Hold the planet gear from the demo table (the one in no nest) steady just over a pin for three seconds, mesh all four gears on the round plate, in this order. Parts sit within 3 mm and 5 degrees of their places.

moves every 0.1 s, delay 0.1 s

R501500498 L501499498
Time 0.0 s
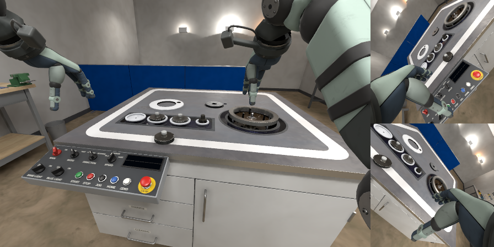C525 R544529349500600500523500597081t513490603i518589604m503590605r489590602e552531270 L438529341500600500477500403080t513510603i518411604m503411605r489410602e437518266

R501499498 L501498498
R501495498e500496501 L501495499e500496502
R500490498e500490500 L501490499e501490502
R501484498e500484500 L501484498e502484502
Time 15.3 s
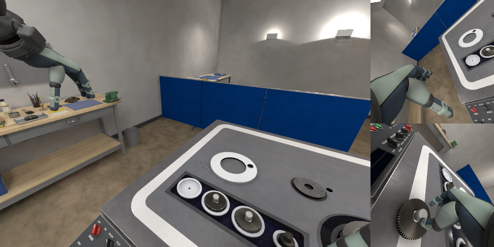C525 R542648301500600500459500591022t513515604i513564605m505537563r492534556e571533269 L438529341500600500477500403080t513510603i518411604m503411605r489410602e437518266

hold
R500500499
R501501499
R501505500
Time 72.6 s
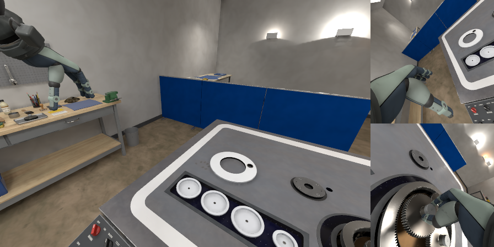C525 R652638313500600500559500581010t513524604i512556605m505537553r491536547e608543246 L438529341500600500477500403080t513510603i518411604m503411605r489410602e435518266

hold
hold
hold
R499496500
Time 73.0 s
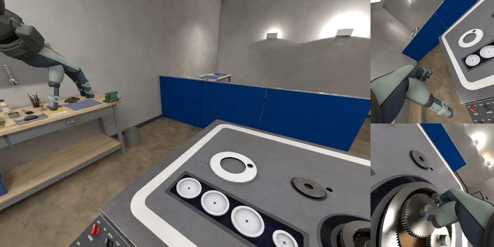C525 R652638313500600500559500581010t513524604i512556605m505537553r491536547e608543246 L438529341500600500477500403080t513510603i518411604m503411605r489410602e436518266

R500499500
R500500500
R500500500
R499500500
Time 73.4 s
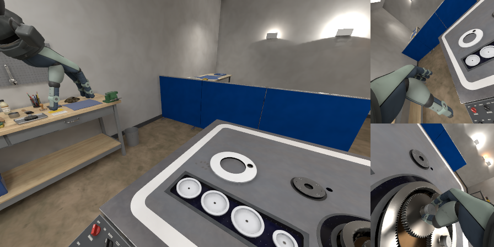C525 R652639313500600500559501581010t513524604i512556605m505537553r491536547e609544247 L438529341500600500477500403080t513510603i518411604m503411605r489410602e436518266

R498500499
R498501498
R498500499
R497500499
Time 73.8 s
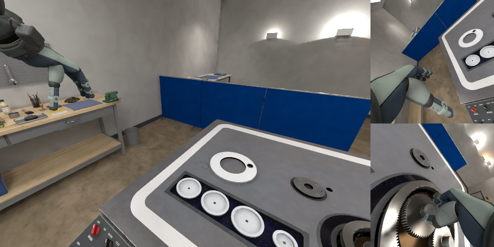C525 R653642313500600500559501581010t513524604i512556605m505537553r491536547e610546248 L438529341500600500477500403080t513510603i518411604m503411605r489410602e436518266

R497499499
R497498498501503499500
R497498498501505499500
R497497499500507500500
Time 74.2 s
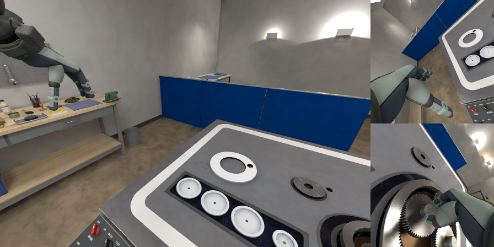C525 R652643313500600500561500579010t513524604i512556605m505537553r491536547e609546249 L438529341500600500477500403080t513510603i518411604m503411605r489410602e435518266

R497496499500507500500
R497496499500507500500
R497496499500507500500
R498496499500508500500
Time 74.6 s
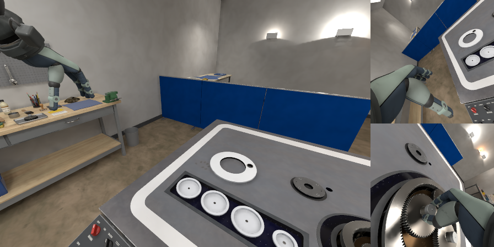C525 R652644313500600500568500573009t511525604i512556606m505537553r491536547e608546251 L438529341500600500477500403080t513510603i518411604m503411605r489410602e435518266

R498496499500507500500
R499496499500501500500
R501495498500495499500
R501495498500492499500
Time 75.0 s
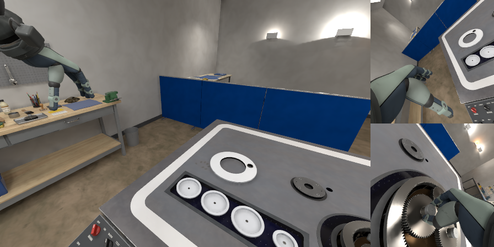C525 R652644313500600500572500569010t510524604i513556606m505537553r491536547e608546251 L438529341500600500477500403080t513510603i518411604m503411605r489410602e436518266

R501495498500492500500
R501495498500492500500t506530487i506470486
R500495499500492500500
R500495499500492499500
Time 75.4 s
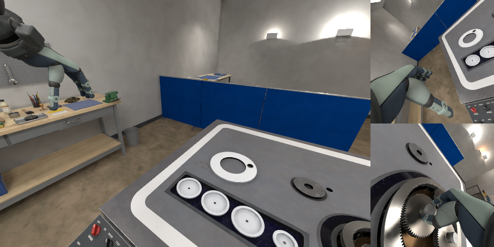C525 R653644313500600500563500577010t513524605i512555605m505537553r491536547e610547250 L438529341500600500477500403080t513510603i518411604m503411605r489410602e436518266

R500495499501493499500
R499495499501493500500
R499495499500492500500t501531486
R499495499500492500500
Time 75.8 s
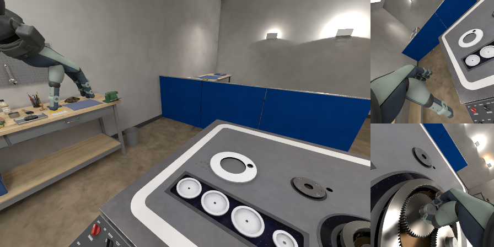C525 R653644313500600500555500584010t515524605i512555605m505537553r491536547e611548248 L438529341500600500477500403080t513510603i518411604m503411605r489410602e436518266

R499496499500493500500
R498497499500497500500
R497499499500503499500
R496501500501506500500e502504503
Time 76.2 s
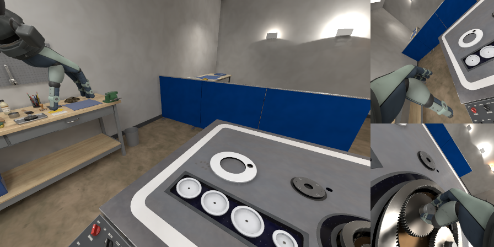C525 R653645313500600500549500587010t516524605i512555605m505537553r491536547e612548248 L438529341500600500477500403080t513510603i518411604m503411605r489410602e436518266

R497501500501507500500
R497501499501506500500
R497500499500505500500t500531486
R498499500500504500500
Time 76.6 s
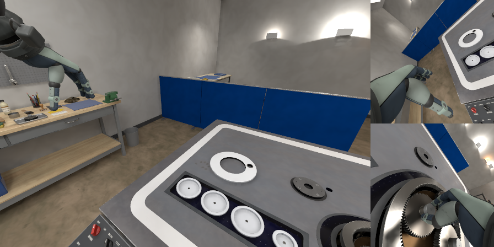C525 R653648313500600500557500582010t514524605i512555605m505537553r491536547e612550249 L438529341500600500477500403080t513510603i518411604m503411605r489410602e436518266

hold
hold
hold
R498496499t502526490i505474489
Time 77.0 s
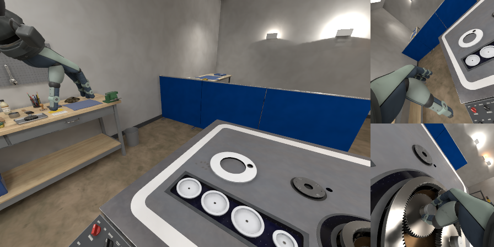C525 R653648313500600500559500581010t513524605i512555605m505537553r491536547e612550250 L438529341500600500477500403080t513510603i518411604m503411605r489410602e436518266

R498497499t500512497i502488497
R498496499t500499500i500501500
R498492499
R498483499
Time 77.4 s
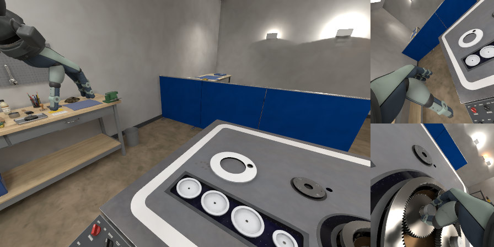C525 R653647314500600501559500581013t512521605i512557606m505537553r491536547e612549249 L438529341500600500477500403080t513510603i518411604m503411605r489410602e436518266

R498474498t500500499i500501500
R496461496t500499500i500502500
R490453492t500494500i500505500m500499503r500499503
R477457484t500492500i500508500m500499506r500498505
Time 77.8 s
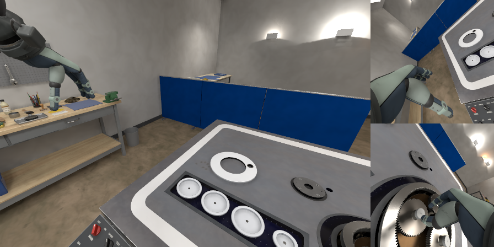C525 R651632313500600501559500581016t512520605i512559606m505537554r491536548e607540244 L438529341500600500477500403080t513510603i518411604m503411605r489410602e436518266

R465469475t500491500i500509500m500499506r500498506
R458478472t500490500i500510500m500500505
R459484473t500489500i500511500m500500504r500499503e470472484
R467489479t500491500r500500502e468477495
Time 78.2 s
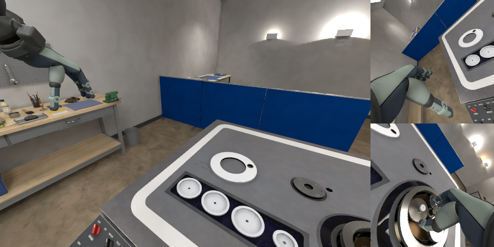C525 R636622303500600501559499581033t512508605i512572606m505536561r491534554e597527234 L438529341500600500477500403080t513510603i518411604m503411605r489410602e437518267

R477492486e473483501
R488496492r500500501e485492502
Re495497501
R500500498
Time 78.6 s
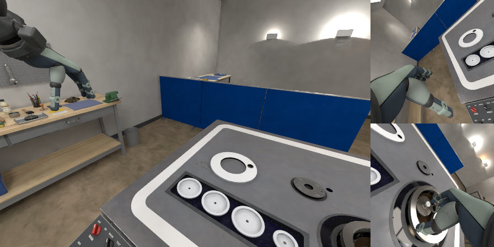C525 R630620299500600500559500581041t512503605i512576606m505536562r491534555e590523234 L438529342500600500477500403080t513510603i518411604m503411605r489410602e437518267

hold
hold
hold
R500500499
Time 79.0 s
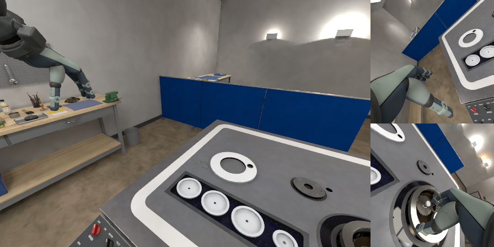C525 R630620299500600500559500581041t512503605i512576606m505536562r491534555e590523234 L438529342500600500477500403080t513510603i518411604m503411605r489410602e436518267

hold
R501500499
hold
hold
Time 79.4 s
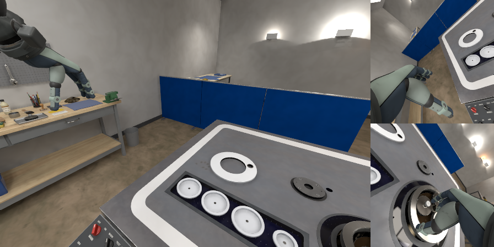C525 R630620299500600500559500581041t512503605i512576606m505536562r491534555e590523234 L438529342500600500477500403080t513510603i518411604m503411605r489410602e436518267

hold
hold
hold
hold
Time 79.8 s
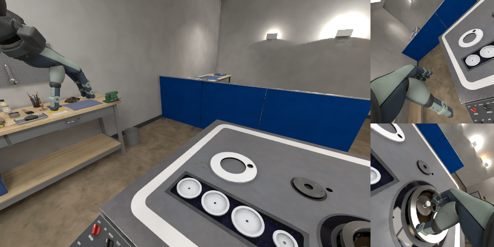C525 R630620299500600500559500581041t512503605i512576606m505536562r491534555e590523234 L438529341500600500477500403080t513510603i518411604m503411605r489410602e437518267

hold
hold
hold
hold
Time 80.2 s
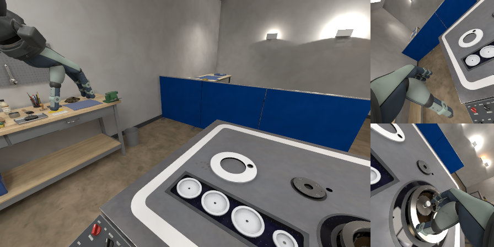C525 R630620299500600500559500581041t512503605i512576606m505536562r491534555e590523234 L438529341500600500477500403080t513510603i518411604m503411605r489410602e436518267

hold
hold
hold
hold
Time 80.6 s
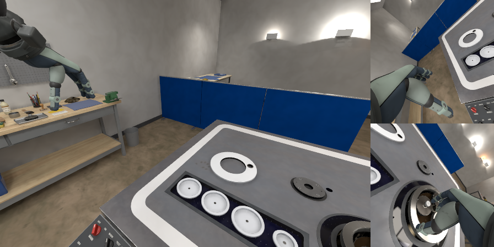C525 R630620299500600500559500581041t512503605i512576606m505536562r491534555e590523234 L438529341500600500477500403080t513510603i518411604m503411605r489410602e436518267

hold
hold
hold
hold
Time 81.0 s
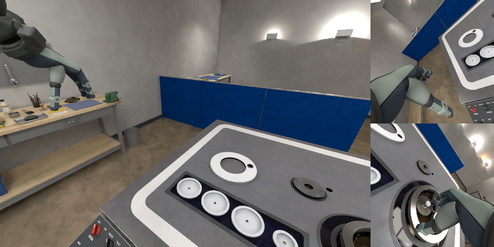C525 R630620299500600500559500581041t512503605i512576606m505536562r491534555e590523234 L438529341500600500477500403080t513510603i518411604m503411605r489410602e436518267

done
